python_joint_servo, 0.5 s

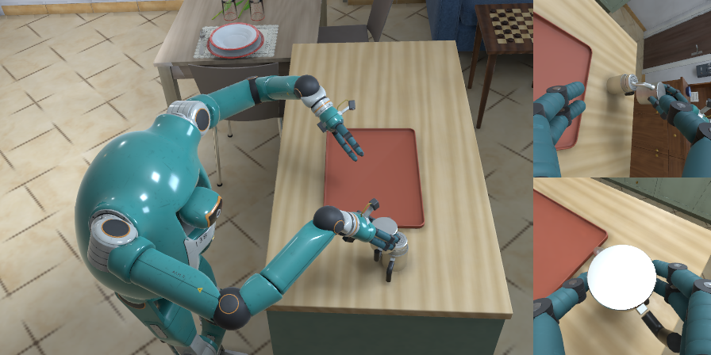R joints 83 31 -53 82 -114 58 -77, 616 80 172, 46 57 -68, 77 -63 0, 61, tips 0 -40 145, 12 38 146, -12 38 146. L joints 25 69 9 122 -104 64 -19, 502 297 231, 72 -43 -54, 18 -64 75, 83, tips 0 51 145, 12 -49 147, -12 -50 147. Torso joints 477. Base. Camera 750 -956 1415, -28 65 -70, 95 31 -9
right.servo_j([1.445, 0.546, -0.923, 1.424, -1.997, 1.005, -1.340])
right.gripper.move(0.061)
right.move_thumb(0.000, -0.040, 0.145)
right.move_index(0.012, 0.038, 0.146)
right.move_middle(-0.012, 0.038, 0.146)
left.servo_j([0.428, 1.199, 0.155, 2.132, -1.813, 1.109, -0.339])
left.gripper.move(0.083)
left.move_thumb(0.000, 0.051, 0.145)
left.move_index(0.012, -0.049, 0.147)
left.move_middle(-0.012, -0.050, 0.147)
torso.move(0.477)
base.move(0.000, 0.000, 0.000)

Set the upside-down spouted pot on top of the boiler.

right.servo_j([1.506, 0.413, -0.939, 1.182, -1.965, 0.947, -1.457])
right.gripper.move(0.046)
right.move_thumb(0.000, -0.019, 0.141)
right.move_index(0.012, 0.020, 0.143)
right.move_middle(-0.012, 0.018, 0.143)
left.servo_j([0.427, 1.198, 0.155, 2.132, -1.812, 1.108, -0.340])
left.move_index(0.012, -0.049, 0.146)
